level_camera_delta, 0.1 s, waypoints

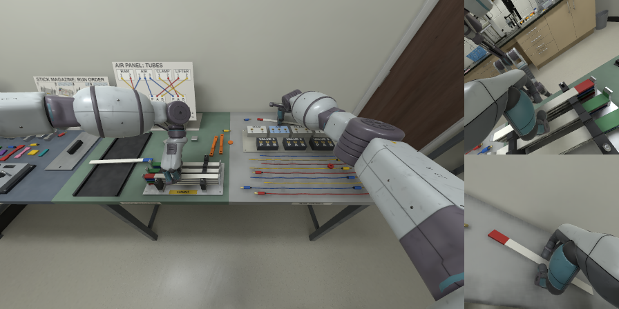R 308 617 846, 0 100 0, 22 0 98, 5, tips 24 39 132, 27 74 134, 9 54 88. L -224 533 365, -1 100 0, 1 0 100, 11, tips 25 -36 133, 26 -80 135, 9 -53 89. Base. Head 0 48. Camera 1435, 0 74 67, 100 0 0

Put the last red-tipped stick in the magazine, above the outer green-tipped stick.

R500503499499499499495t500503499i500497499m500500497 L484463508499482500501t500500500i500500500m500499504 B500501500 E500500
